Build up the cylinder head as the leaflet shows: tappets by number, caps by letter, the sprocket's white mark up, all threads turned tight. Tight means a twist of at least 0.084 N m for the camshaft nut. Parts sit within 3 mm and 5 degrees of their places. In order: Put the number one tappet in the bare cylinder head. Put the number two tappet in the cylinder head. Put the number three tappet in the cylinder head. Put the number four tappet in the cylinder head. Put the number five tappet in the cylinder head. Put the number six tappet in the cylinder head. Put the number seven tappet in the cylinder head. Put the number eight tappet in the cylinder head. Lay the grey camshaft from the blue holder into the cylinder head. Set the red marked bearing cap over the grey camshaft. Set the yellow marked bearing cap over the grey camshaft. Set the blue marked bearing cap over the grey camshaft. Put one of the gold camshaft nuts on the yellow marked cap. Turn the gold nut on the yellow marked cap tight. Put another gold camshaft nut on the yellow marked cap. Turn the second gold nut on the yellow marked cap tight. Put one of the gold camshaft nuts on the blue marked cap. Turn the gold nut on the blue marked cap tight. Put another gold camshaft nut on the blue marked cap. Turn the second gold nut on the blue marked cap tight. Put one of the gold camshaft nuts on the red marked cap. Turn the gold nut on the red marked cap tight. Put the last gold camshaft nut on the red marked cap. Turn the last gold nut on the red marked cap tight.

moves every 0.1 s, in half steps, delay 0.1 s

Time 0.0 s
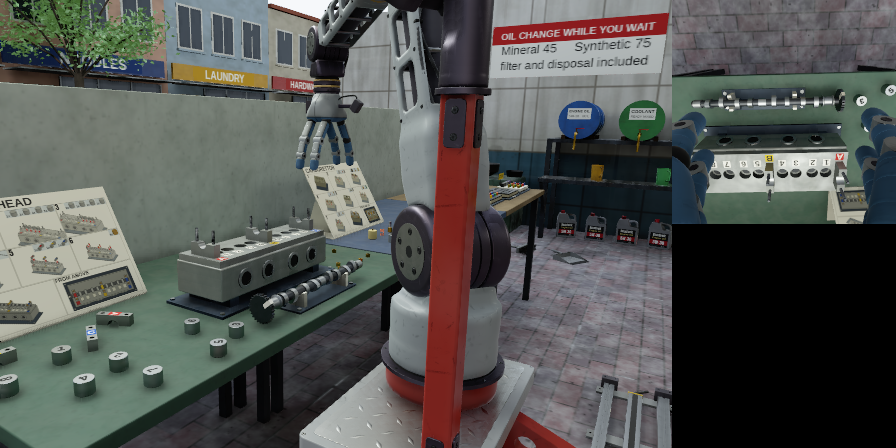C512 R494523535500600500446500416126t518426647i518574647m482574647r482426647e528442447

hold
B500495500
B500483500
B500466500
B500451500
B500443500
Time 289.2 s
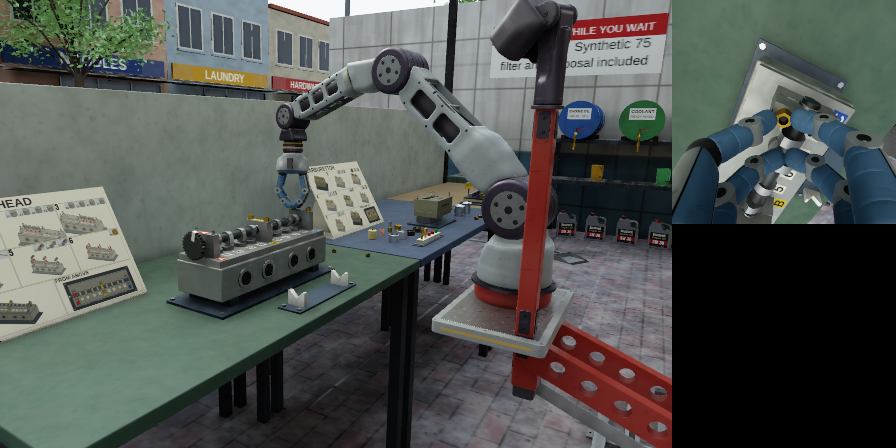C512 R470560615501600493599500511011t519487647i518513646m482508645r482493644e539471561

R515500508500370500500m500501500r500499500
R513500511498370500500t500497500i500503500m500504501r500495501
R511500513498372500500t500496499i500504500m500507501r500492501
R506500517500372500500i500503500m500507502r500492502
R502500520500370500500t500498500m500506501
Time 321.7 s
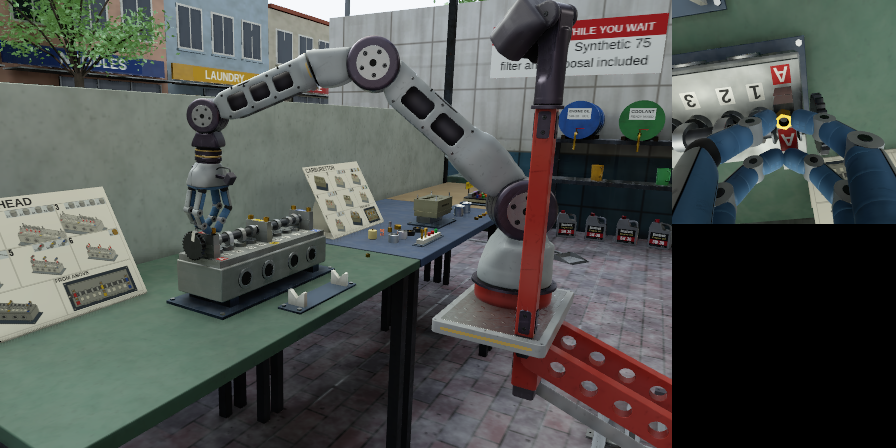C512 R427562535495600505423500436010t519488647i518513646m482506644r482493644e520472520

R515500504500622500500
R516500500502622500500
R516500498502622500500
R515500494500622500500
R513500493500622500500
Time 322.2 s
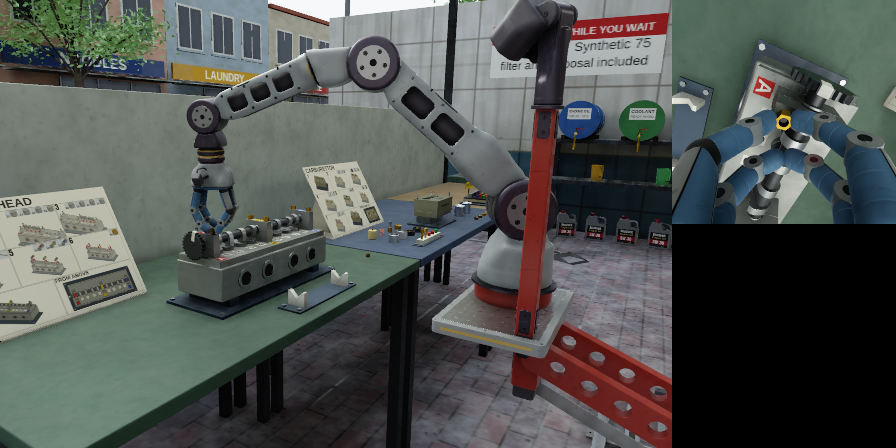C512 R431562536502600507406500535009t519488647i518513646m482506644r482493644e520472520

R511500489500622500500
R508500485500622500500
R506500485500622500500
R502500484500622500500
R500500484500622500500
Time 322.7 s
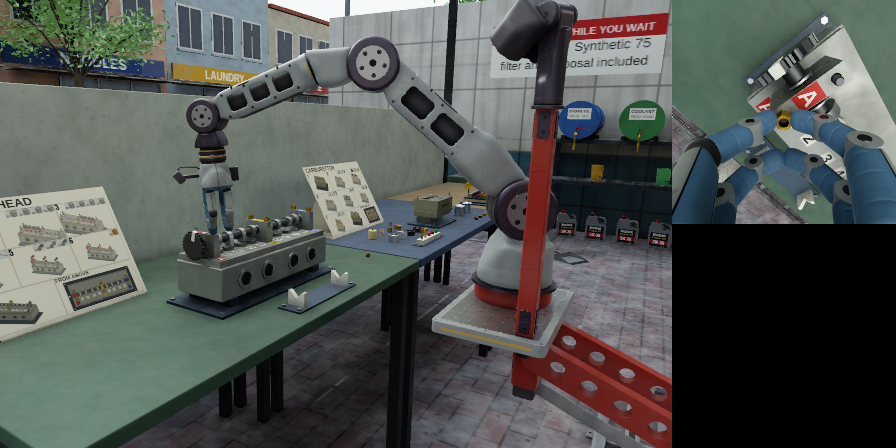C512 R434562532507600501484500599009t519488647i518513646m482506644r482493644e520472520

R496500484502620500500
R492500485502620500500
R489500487500622500500
R487500489500622500500
R485500492500622500500
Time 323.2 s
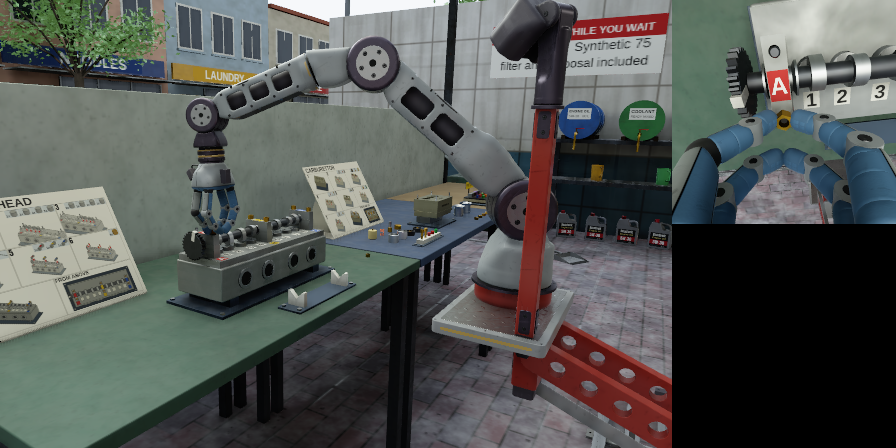C512 R432562528504600494577500564009t519488647i518513646m482506644r482493644e520472520

R485500494500614500500
R490500497500576500500
hold
R500500500
R500500500500500500500t500506498i500493498m500498500r500502500
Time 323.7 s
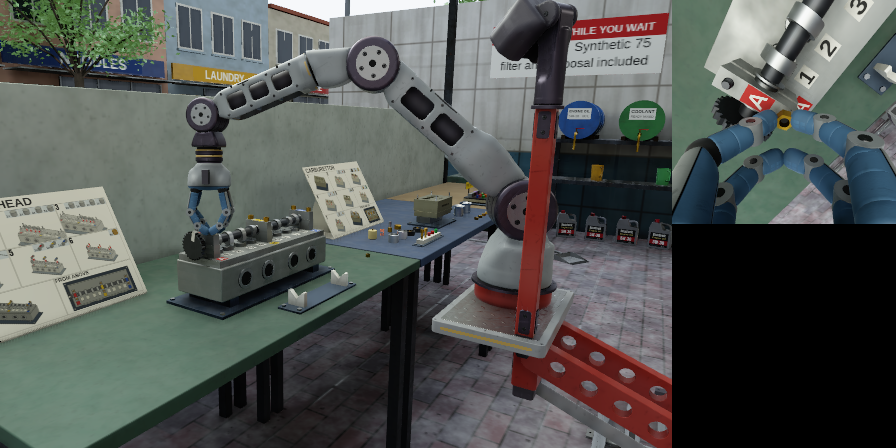C512 R430562527500600493600500504009t519488647i518513646m482506644r482493644e520472520

R500500500t500505498i500495499m500499500r500501500
hold
R504500502500474500500t500502499i500497499m500499500r500500499
R510500503500428500500t500500499i500499500m500500499
R515500504500392500500t500499500i500500499
R517500506500378500500i500501500m500501500r500499500
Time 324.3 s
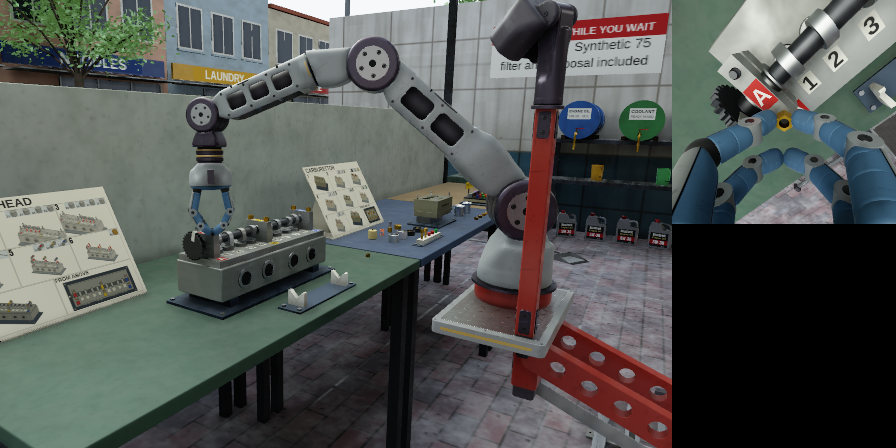C512 R431562528503600494590500544011t519487646i518514647m482507644r482492644e520472520

R513500511500376500500t500499500m500502500
R512500515500376500500t500499500i500501500r500498501
R506500517498376500500t500497499i500503499m500504500r500496500
R504500518498376500500
R500500518500376500500t500497500i500502500m500505501r500496501
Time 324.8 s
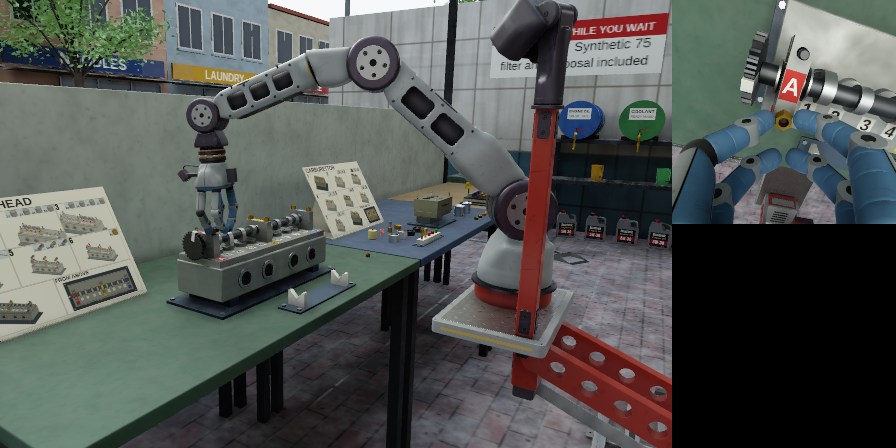C512 R434562532507600499505500600017t519484646i518517646m482510644r482489644e520472521

R498500516500376500500i500500501m500506502r500496502
R494498515500376500500r500496502
R489500513500376500500m500504501r500496501
R485500510500376500500m500503501
R485502508500376500500
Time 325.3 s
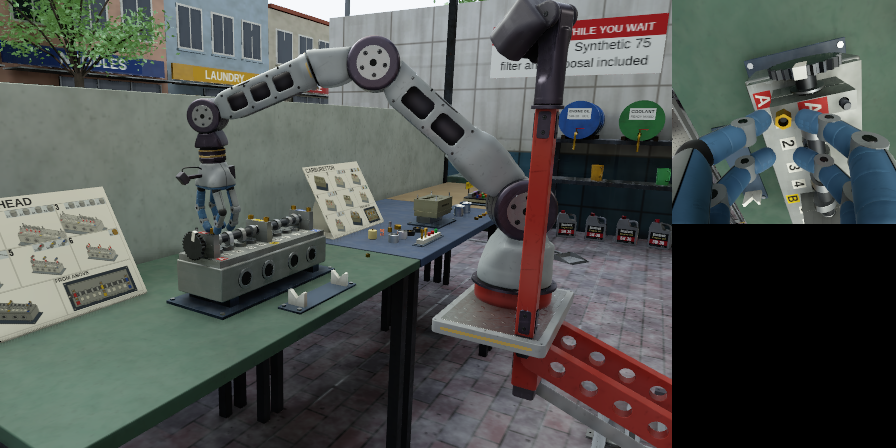C512 R432562535504600506415500552019t519482646i518517647m482516646r482483646e520472520

R483500506500376500500
R484498502500376500500
R486500500500400500500t500503500i500497500m500497500r500503500
R492500499500446500500t500505500i500495500m500495500r500504500
Ri500495500
